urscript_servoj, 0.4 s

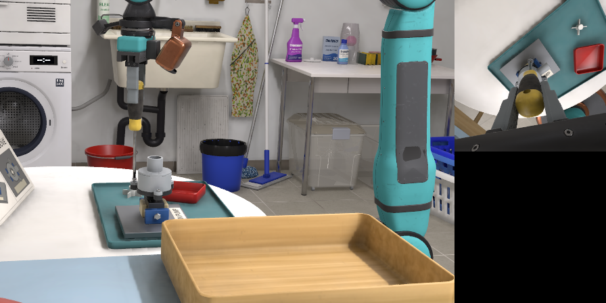R joints 7 -2 100 0 82 -161, 634 -72 980, 0 0 -100, -44 -90 0, 31. Camera 874 1430 1217, -27 -94 -22, -96 27 5
servoj([0.1263, -0.0320, 1.7392, 0.0018, 1.4330, -2.8176])
rq_move(183)

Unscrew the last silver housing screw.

servoj([0.1189, -0.0375, 1.6868, 0.0025, 1.4913, -2.2085])
rq_move(202)
